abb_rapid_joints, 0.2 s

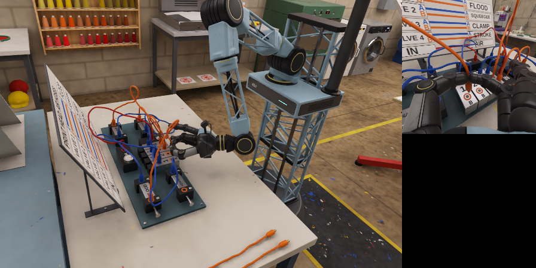R joints -6 59 30 122 54 -100 74, 724 132 119, 84 -52 -17, -53 -85 0, 0, tips 0 -13 158, 30 95 176, 0 9 160, -30 96 176. Torso joints 559. Base. Camera 1107 930 746, -46 -71 -54, -87 49 8
MoveAbsJ [-6.2,59.3,30.1,122.3,53.9,-100.4,73.5], vmax, fine, tool0;
g_MoveTo 0.0;
Set_thumb [0.0,-13.5,158.2];
Set_index [30.3,95.0,176.0];
Set_middle [0.0,8.7,160.5];
Set_ring [-30.3,95.5,176.3];
Set_torso [559.0];
Set_base [0.0,0.0,0.0];

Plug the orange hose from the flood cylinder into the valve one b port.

MoveAbsJ [-6.4,59.7,30.0,121.9,53.9,-100.5,73.6], vmax, fine, tool0;
g_MoveTo 0.1;
Set_thumb [0.0,-7.5,154.6];
Set_index [30.3,94.7,176.2];
Set_middle [0.0,-0.8,154.9];
Set_ring [-30.3,94.6,176.2];
Set_base [-0.2,0.0,0.0];
